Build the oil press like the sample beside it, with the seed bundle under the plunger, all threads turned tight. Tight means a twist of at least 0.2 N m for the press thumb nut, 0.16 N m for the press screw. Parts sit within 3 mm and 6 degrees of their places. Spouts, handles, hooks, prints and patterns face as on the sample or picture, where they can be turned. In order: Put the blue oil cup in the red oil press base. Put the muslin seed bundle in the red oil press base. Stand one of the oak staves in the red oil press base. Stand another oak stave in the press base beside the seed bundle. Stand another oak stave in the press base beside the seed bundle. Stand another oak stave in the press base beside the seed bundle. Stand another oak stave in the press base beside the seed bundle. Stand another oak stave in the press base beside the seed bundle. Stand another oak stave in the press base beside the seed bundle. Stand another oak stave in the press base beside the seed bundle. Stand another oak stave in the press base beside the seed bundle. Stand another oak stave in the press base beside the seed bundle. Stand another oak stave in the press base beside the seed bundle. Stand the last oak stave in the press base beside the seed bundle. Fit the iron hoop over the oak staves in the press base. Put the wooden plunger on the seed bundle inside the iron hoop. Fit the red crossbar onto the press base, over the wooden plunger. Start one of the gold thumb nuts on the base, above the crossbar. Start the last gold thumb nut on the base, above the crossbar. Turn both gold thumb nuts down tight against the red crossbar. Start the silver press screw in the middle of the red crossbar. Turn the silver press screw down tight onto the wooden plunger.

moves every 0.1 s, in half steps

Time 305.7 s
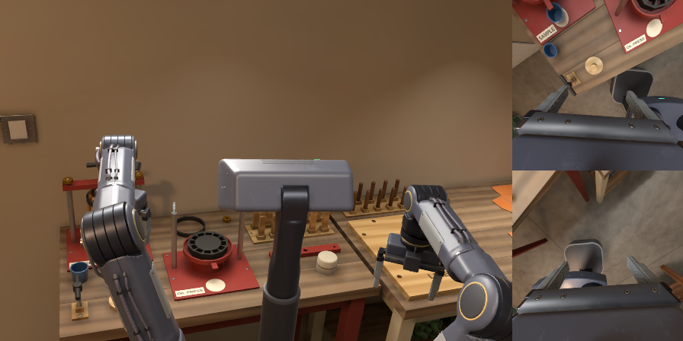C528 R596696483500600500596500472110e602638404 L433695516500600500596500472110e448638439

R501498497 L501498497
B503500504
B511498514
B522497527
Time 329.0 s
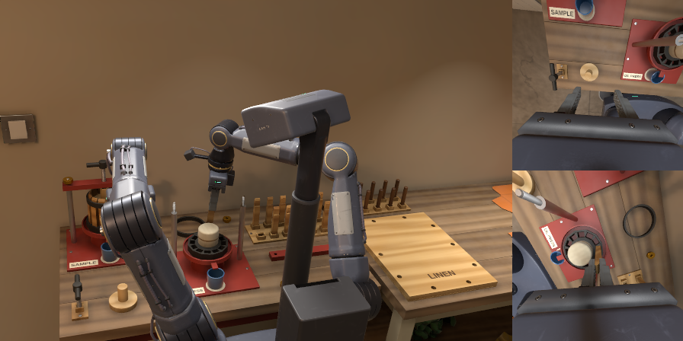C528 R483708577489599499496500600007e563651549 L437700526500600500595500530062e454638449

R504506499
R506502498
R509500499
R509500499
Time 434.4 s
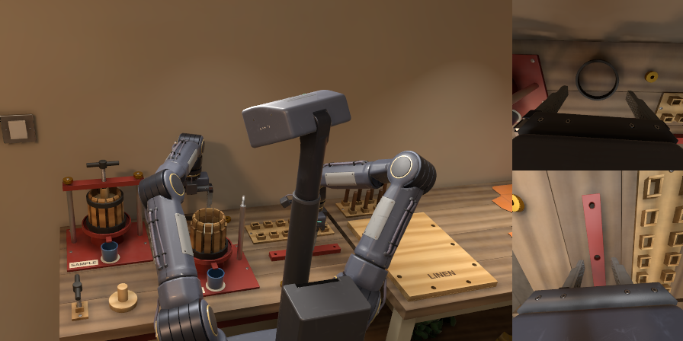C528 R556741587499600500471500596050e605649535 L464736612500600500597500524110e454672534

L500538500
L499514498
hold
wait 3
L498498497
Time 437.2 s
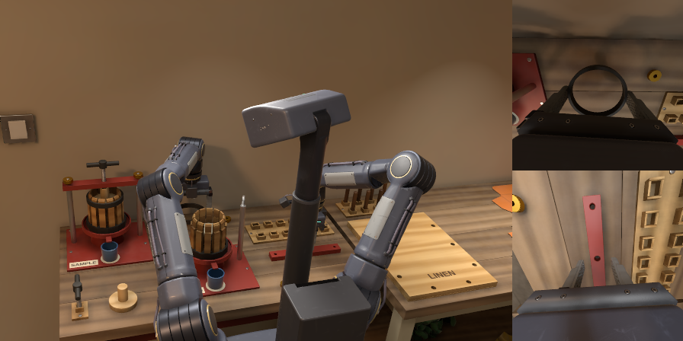C528 R556741587500600500471500596050e605649535 L464736611500600500597500523105e453670533

L515398461
L520394445
L525396434
L529402425e495446443
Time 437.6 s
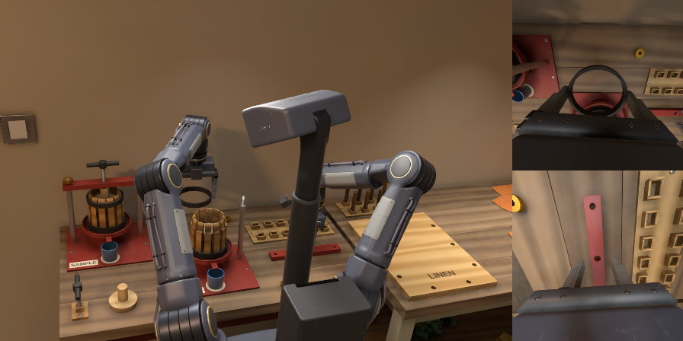C528 R556741587500600500470500596050e605649536 L469712598500600501597500523105e454658522

L533410417
L535434403
L542460391
L543488389
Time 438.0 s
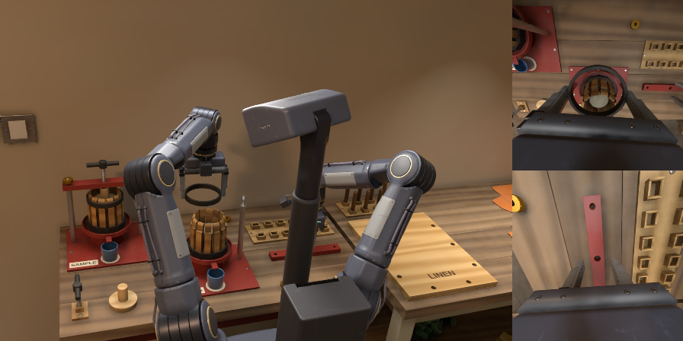C528 R556741587500600500471500596050e605649536 L477700577500600501597500523105e452646505

L537508402
R499498498 L525524437
L513532469
L503522491
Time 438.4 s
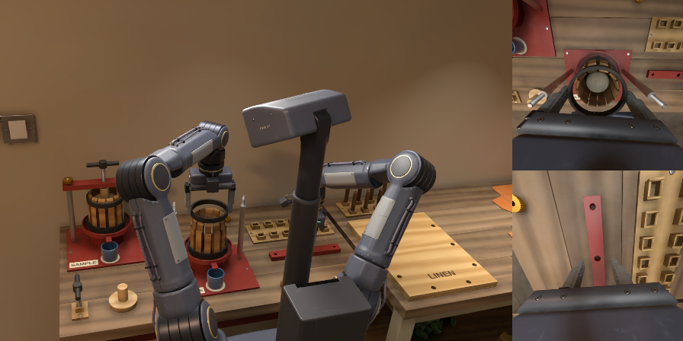C528 R556741587500600500471500596050e605649536 L482704566500600500597500523105e451642494

hold
hold
hold
L499504498
L499510498
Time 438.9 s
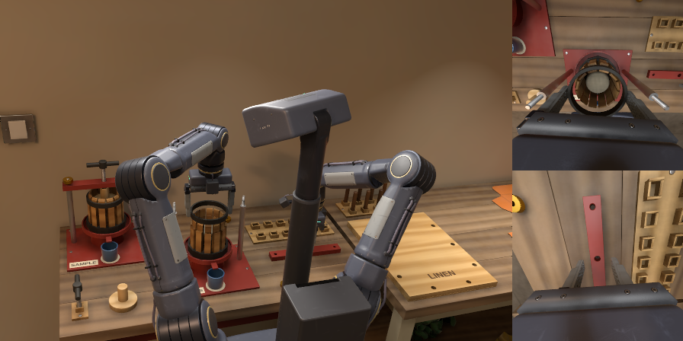C528 R556741587500600500471500596050e605649536 L482706566500600500597500523105e451642494

L499518498
L502522499
L501526497
L501526497
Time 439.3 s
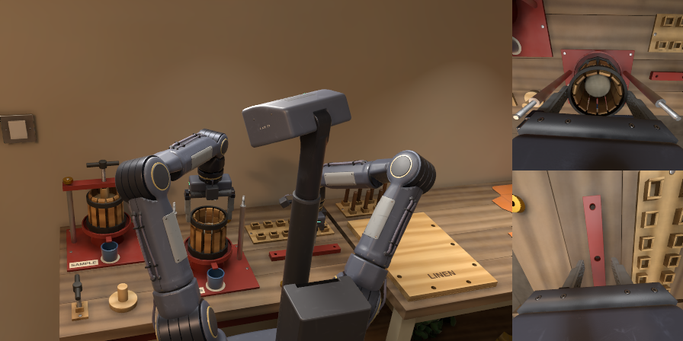C528 R556741587500600500471500596050e605649536 L482710566500600500597500523105e451642494

L501516497
hold
hold
L499500498500500500510
hold
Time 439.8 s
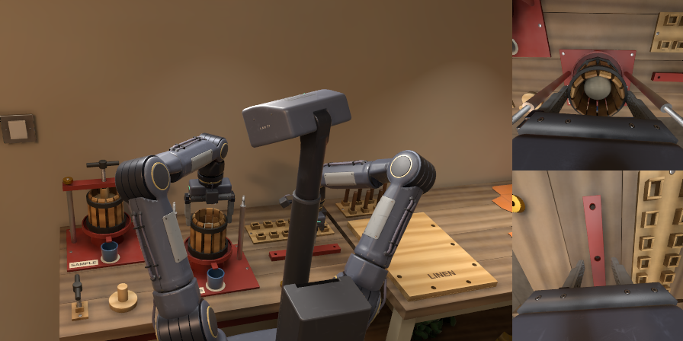C528 R556741587500600500471500596050e605649536 L482713566500600500597500523105e451642495

hold
hold
L501488497
L501468497
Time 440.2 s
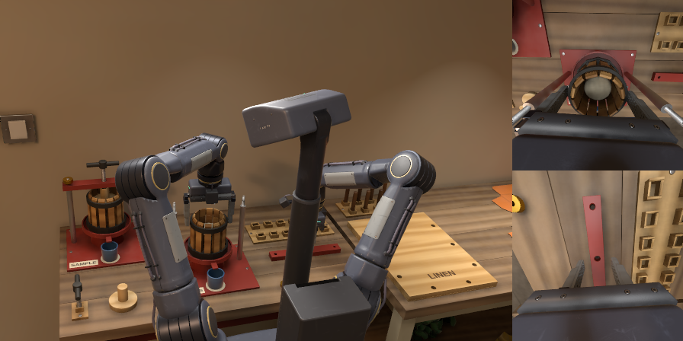C528 R556741587500600500471500596050e605649536 L482713566500600500597500523110e451642495

L501444497
L499424496
L490416490
L473422475
